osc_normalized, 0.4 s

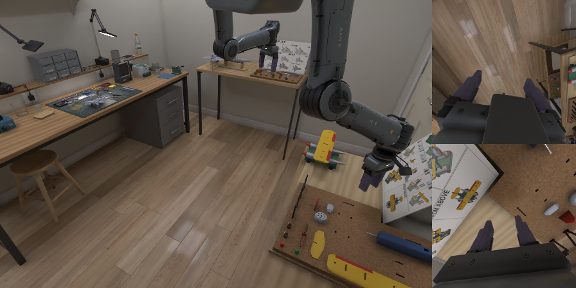R 299 -399 934, -2 0 -100, -99 12 2, 48. L 448 383 1144, 0 0 -100, 0 -100 0, 94. Base. Camera -521 -682 1534, 43 72 -55, 86 -50 1

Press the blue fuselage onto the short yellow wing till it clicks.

[-0.246, -0.571, -0.053, 0.000, 0.011, 0.493, -0.01, 0.000, 0.000, 0.000, 0.000, 0.000, 0.000, -1.00, 0.000, 0.000, 0.000]
